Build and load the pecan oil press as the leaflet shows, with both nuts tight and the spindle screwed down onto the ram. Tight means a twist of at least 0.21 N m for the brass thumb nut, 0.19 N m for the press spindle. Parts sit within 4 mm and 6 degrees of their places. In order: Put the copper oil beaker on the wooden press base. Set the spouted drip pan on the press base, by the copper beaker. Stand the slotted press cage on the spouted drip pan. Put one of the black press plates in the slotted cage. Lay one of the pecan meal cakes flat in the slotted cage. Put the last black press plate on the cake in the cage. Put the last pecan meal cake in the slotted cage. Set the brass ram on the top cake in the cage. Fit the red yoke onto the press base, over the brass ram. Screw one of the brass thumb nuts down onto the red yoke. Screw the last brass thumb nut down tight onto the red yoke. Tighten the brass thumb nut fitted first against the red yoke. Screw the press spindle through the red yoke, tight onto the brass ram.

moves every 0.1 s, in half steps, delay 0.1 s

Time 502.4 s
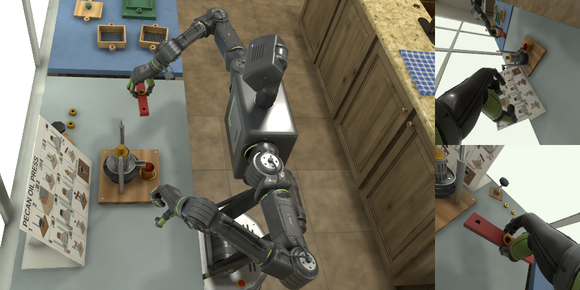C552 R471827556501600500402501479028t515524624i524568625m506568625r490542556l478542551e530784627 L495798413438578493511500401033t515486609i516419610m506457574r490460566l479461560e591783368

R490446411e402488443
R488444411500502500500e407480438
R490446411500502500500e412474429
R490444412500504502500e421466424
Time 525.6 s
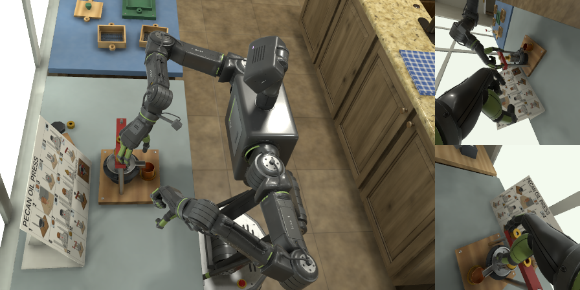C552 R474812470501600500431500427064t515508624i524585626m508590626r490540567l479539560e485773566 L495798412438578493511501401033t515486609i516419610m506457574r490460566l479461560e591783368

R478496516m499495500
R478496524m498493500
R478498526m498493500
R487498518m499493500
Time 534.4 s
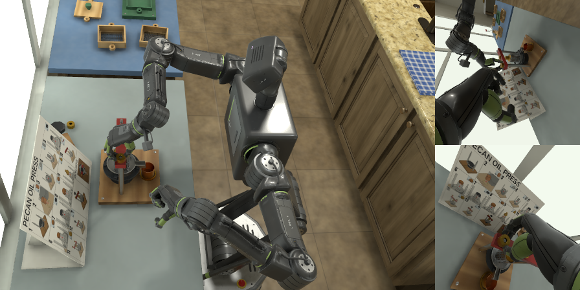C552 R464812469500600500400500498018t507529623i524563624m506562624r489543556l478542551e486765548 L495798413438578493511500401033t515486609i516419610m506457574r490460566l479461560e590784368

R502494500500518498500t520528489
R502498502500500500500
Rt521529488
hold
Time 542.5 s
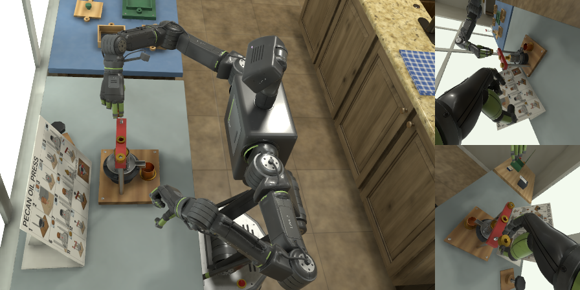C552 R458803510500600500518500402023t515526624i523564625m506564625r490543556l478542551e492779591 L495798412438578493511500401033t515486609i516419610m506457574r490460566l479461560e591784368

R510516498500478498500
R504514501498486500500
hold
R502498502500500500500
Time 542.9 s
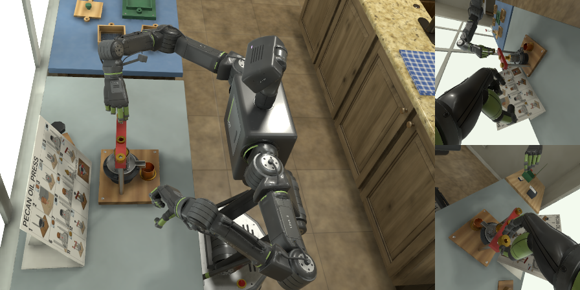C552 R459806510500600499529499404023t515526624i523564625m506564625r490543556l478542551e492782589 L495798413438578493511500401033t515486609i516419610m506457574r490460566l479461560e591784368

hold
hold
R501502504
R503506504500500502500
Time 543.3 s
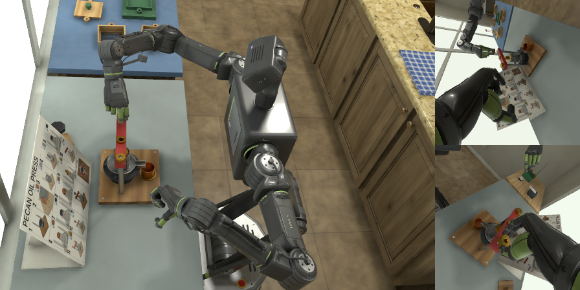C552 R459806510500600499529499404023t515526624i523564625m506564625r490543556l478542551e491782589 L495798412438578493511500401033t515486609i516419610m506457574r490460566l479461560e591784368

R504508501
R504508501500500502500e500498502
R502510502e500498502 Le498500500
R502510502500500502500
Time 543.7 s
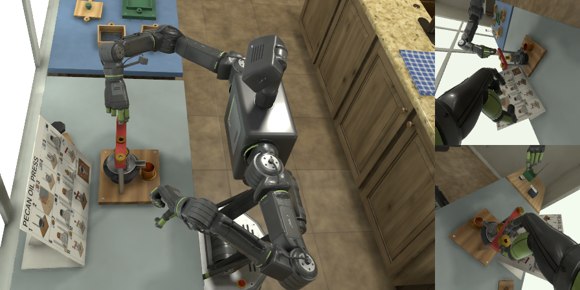C552 R460809509499600500529500404023t515526624i523564625m506564625r490543556l478542551e492782590 L495798413438578493511500401033t515486609i516419610m506457574r490460566l479461560e591783368

R502510502
R502506502
R502506502500502500500
R502498502500500500500
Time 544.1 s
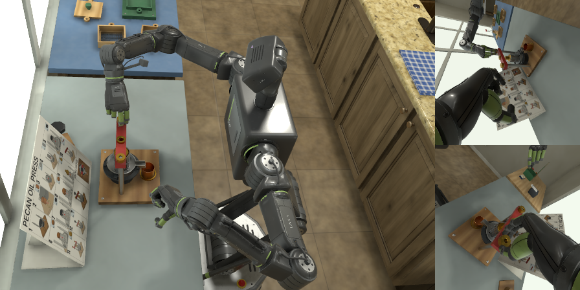C552 R460810510498600500528500404023t515526624i523564625m506564625r490543556l478542551e492782590 L495798413438578493511500401033t515486609i516419610m506457574r490460566l479461560e591784368

hold
hold
hold
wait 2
R502498502500502500500
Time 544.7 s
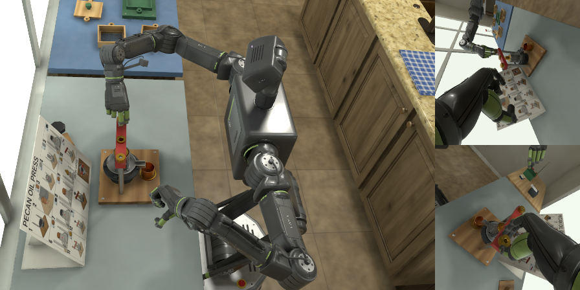C552 R460810509499600500529501404023t515526624i523564625m506564625r490543556l478542551e492782590 L495798413438578493511500401033t515486609i516419610m506457574r490460566l479461560e591784368

R500498502500512500500t500511497i500495499
R500498502500548500500
R500498502498584502500
R503498504496596503500
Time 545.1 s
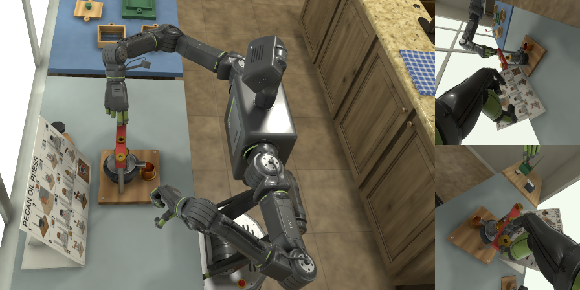C552 R460810509499600501504501400023t515526624i524564625m506564625r490543556l478542551e495781596 L495798413438578493511500401033t515486609i516419610m506457574r490460566l479461560e591784368

R503498504496594501500e524470533
R500498502498564500500
R500498502498524500500t502510498m499494498
hold
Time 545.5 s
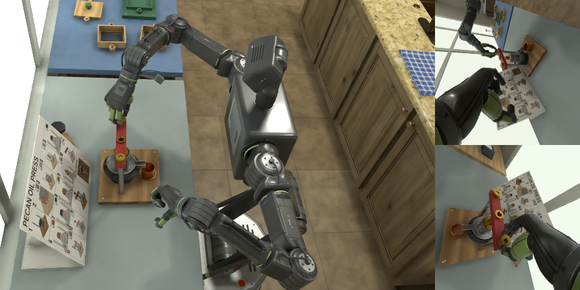C552 R460810509498600501451499413023t514526624i524564625m507565625r490543556l478542551e498777601 L495798413438578493511500401033t515486609i516419610m506457574r490460566l479461560e590784368

hold
R502500502t501507499i499497499m500497499
Rt500501500i500499500m501500500
Rt500499500i500502500m500502500
R503500506t500497500i500504500m500504500
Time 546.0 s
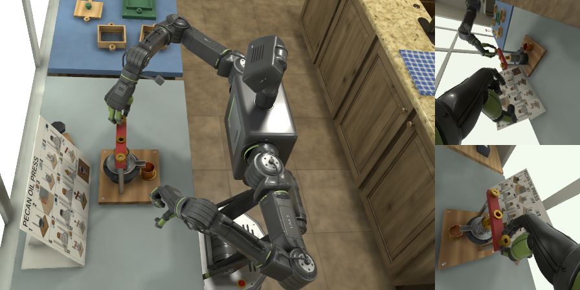C552 R460810509498600500451499413025t514525624i525565625m506565625r490543556l478542551e498777601 L495798413438578493511500401033t515486609i516419610m506457574r490460566l479461560e590784368

R505502517500500498500t500493500i500510500m500509500r500499502l500499501
R507504529499498496500t501482500i500520500m500519500r500497503
R505504534t501486500i500519499m500517500r500498506l500499504
R505504532500498498500i499514499l501497505
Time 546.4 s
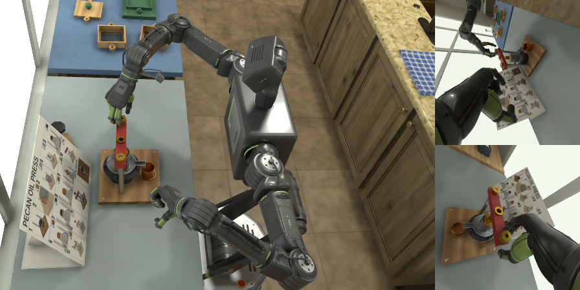C552 R460811514500600500452500412058t515510625i525584625m506583625r490540559l478541552e501779604 L495798413438578493511500401033t515486609i516419610m506457574r490460566l479461560e591784368

Ri498507499m500503500r500500503l501498506
R503500508r500500502
Ri498498500m500499500r500500502l500501503
Ri499496501r500500502l501500502
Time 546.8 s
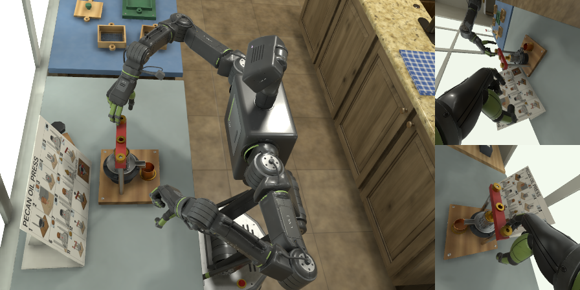C552 R461812516501600500453500412066t515508624i523593624m506586625r490540563l478539558e502779606 L495798412438578493511500401033t515486609i516419610m506457574r490460566l479461560e591784368

Ri500494501r500500502
Ri500493501r500500502
R497498509i500492500
R489498518i500492500
R488498526i499491500
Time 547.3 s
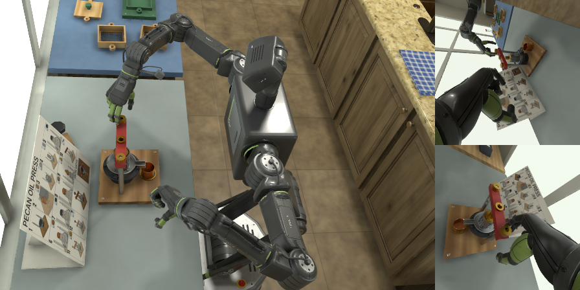C552 R459812517500600500453500412065t515508624i524591625m506585625r490540566l479539560e502779606 L495798412438578493511500401033t515486609i516419610m506457574r490460566l479461560e591784368

R497498529i499490501
R508498527i500489501
R520500523i500489500
R529500516i501491500
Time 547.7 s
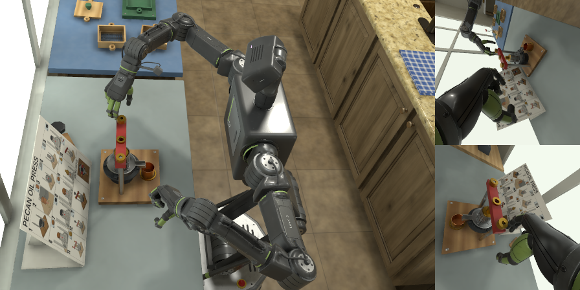C552 R459812522500600500452500412061t515508624i522584625m506585625r490540566l479539560e505780610 L494798413438578493511500401033t515486609i516419610m506457574r490460566l479461560e591784368

R533498505i502496500
R537498492
R538498482i503503500
R535500476i502505500m501501500e495492493
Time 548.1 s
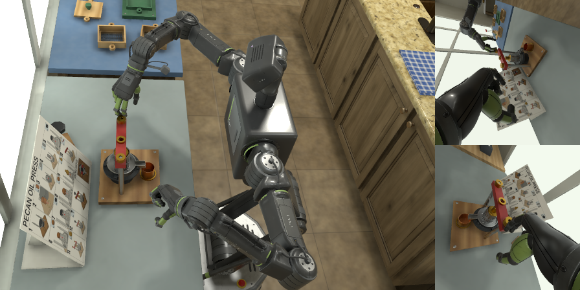C552 R465811523500600500451500413057t515508624i524579625m503582625r490540566l479539560e507780612 L495798413438578493511500401033t515486609i516419610m506457574r490460566l479461560e591784368

R534500470i502506500m502504500e492488491
R528502463i500504500m503509501
R518504459i499502500m503514502
R500508462i499501500m504517502
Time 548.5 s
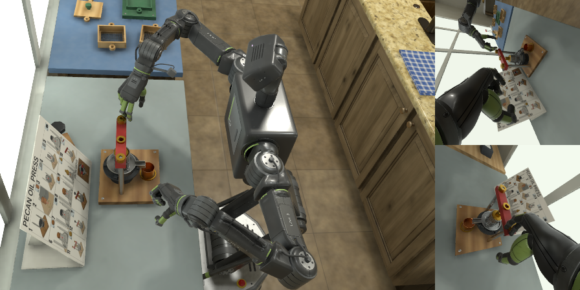C552 R471810518499600499451499413056t515508624i524585625m505574623r490540566l479539560e506778610 L495798413438578493511500401033t515486609i516419610m506457574r490460566l479461560e591784368

R481508473m504519502
R471506486m502515501
R472502500
R474498512m498496500
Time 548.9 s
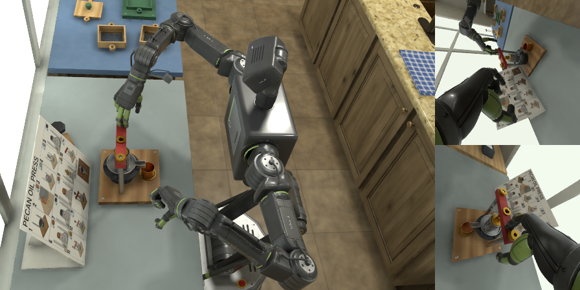C552 R465812513501600500452500412066t515508624i524585625m509594626r490540566l479539560e502778606 L494798412438578493511500401033t515486609i516419610m506457574r490460566l479461560e591784368

R473496519m498492500
R473496521m498493500
R476496524i498498500m499494500
R482498529i498495500
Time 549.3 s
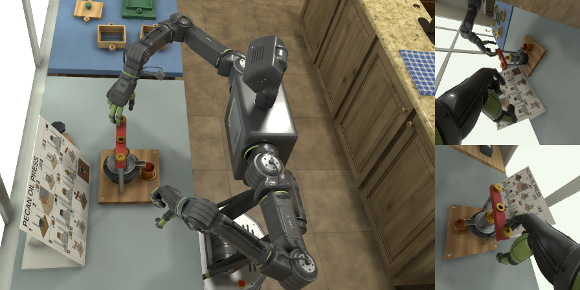C552 R460812517501600500453500412065t515508624i525591625m507586626r490540566l479539560e502779606 L495798412438578493511500401033t515486609i516419610m506457574r490460566l479461560e591784368

R493500532i498493500m500499500
R507498531i498491500
R520498525i499490500
R529498516i500490501
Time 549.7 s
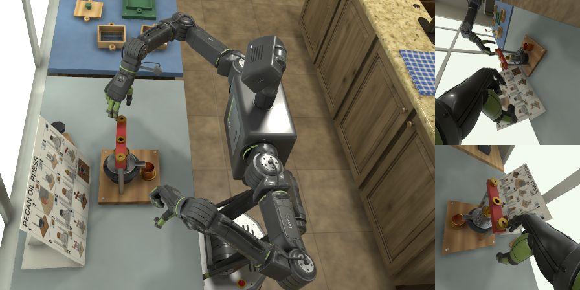C552 R459812522500600500452500412063t515508624i522587625m507585626r490540566l479539560e505780609 L494798413438578493511500401033t515486609i516419610m506457574r490460566l479461560e591784368

R535498502
R537498492
R540498483i502501500
R537500476i503504500
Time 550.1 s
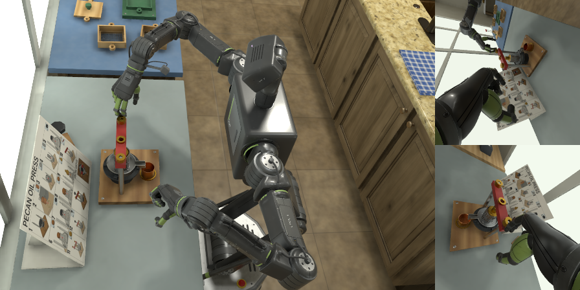C552 R465811523500600500451500413057t515508624i522578626m504583625r490540566l479539560e507780612 L495798413438578493511500401033t515486609i516419610m506457574r490460566l479461560e591784368

R536502470i503505500m502503500
R529504465i501505500m503507501
R516506461m503513502e480494479
R500506464m503517502e477492473
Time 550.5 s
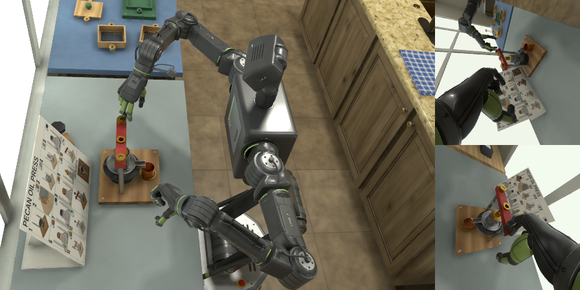C552 R470811518500600499452499412055t515508624i524584626m506573623r490540566l479539560e505779609 L495798413438578493511500401033t515486609i516419610m506457574r490460566l479461560e590784368

R483506472m503519502e480494477
R471506486m502517501
R470502501
R474500512m499498500
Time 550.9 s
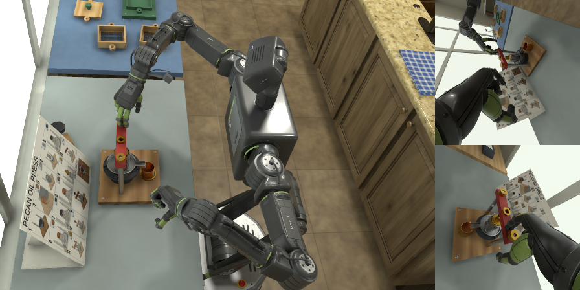C552 R465812513501600500453500412066t515508624i524585626m509594625r490540566l479539560e502778606 L494798412438578493511500401033t515486609i516419610m506457574r490460566l479461560e591784368

R473496519m498493500
R475496522m498492500
R476496524i498498500
R482498527i497495500
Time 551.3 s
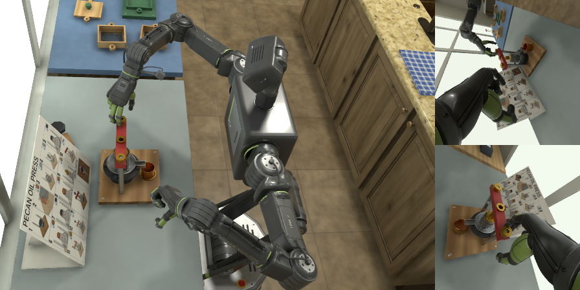C552 R460812517501600500453500412065t515508624i525591625m507586625r490540566l479539560e502779606 L495798412438578493511500401033t515486609i516419610m506457574r490460566l479461560e591784368

R493500532i497492500
R507498531i498491500
R520498525i499491500
R529498516i501491500
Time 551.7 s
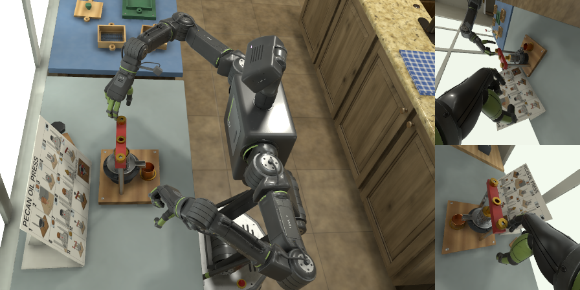C552 R459812522500600500452500412063t515508624i521586625m507586625r490540566l479539560e505780609 L494798413438578493511500401033t515486609i516419610m506457574r490460566l479461560e591784368

R535498502
R537498492i502497500
R540498483i502502500
R537500478i503505500
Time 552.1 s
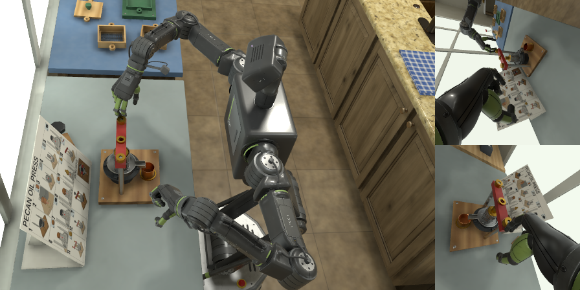C552 R465811523500600500451500413057t515508624i522578625m504583625r490540566l479539560e507779611 L495798413438578493511500401033t515486609i516419610m506457574r490460566l479461560e591784368

R534502472i502505500
R527504465i501504500m502507501
R514504463m502512502
R500506465i499502500m503516502
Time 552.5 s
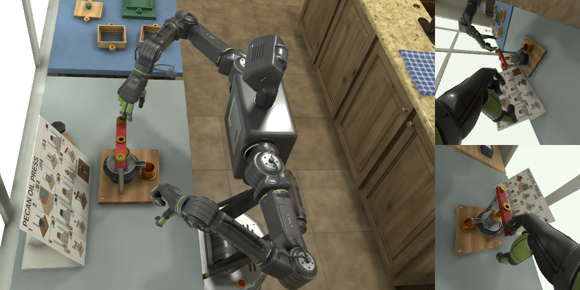C552 R470811517500600499452499412056t515508624i524584625m506574623r490540566l479539560e505779609 L495798413438578493511500401033t515486609i516419610m506457574r490460566l479461560e590784368

R484506474m502518502
R473504486m501517502
R470502501m500509501e492492489
R472500513m499499500
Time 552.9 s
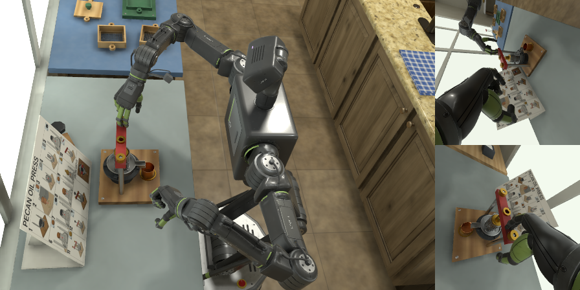C552 R465812513501600500453500412066t515508624i523585625m508594626r490540566l479539560e502778606 L494798412438578493511500401033t515486609i516419610m506457574r490460566l479461560e591784368

R473496519m498493499
R478496516m498492499
R488498512
Ri499495501m500498500
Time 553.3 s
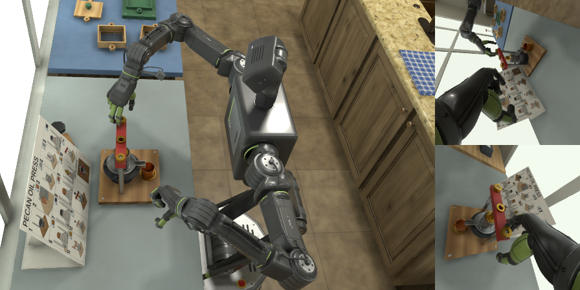C552 R461812516501600500453500412064t515508624i525589625m506586625r490540566l479539560e502779605 L495798412438578493511500401033t515486609i516419610m506457574r490460566l479461560e591784368

Ri498494501
R501498506i498493501
Ri498492500
Ri498491500
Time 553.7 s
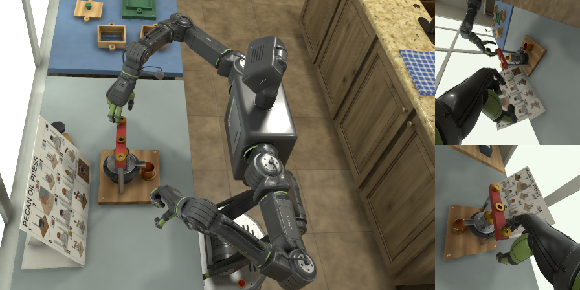C552 R460812516501600500453500412064t515508624i524589626m506586625r490540566l479539560e502779606 L495798412438578493511500401033t515486609i516419610m506457574r490460566l479461560e590784368

R501500508
R494500515i499490500
R490498524i499490500
R493498532i499489500
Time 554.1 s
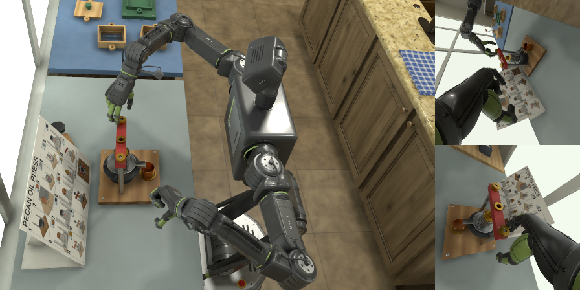C552 R459812517501600500453500412064t515508624i523589625m506586625r490540566l479539560e503779606 L495798412438578493511500401033t515486609i516419610m506457574r490460566l479461560e590784368

R503500532i499488500
R518500525
R527498518
R532498507i501498499
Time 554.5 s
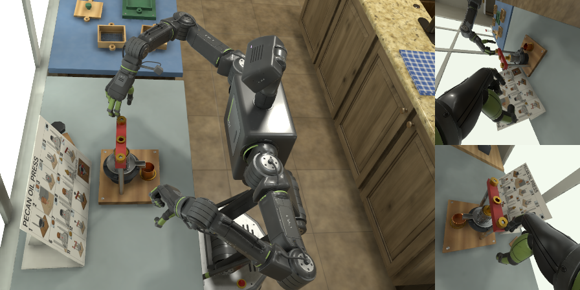C552 R460812523500600500452500412058t515508624i522577625m506586625r490540566l479539560e506780610 L495798413438578493511500401033t515486609i516419610m506457574r490460566l479461560e591784368

R532498497i502501500
R532498487i502505500
R536500482i502507500
R535500476i501508500
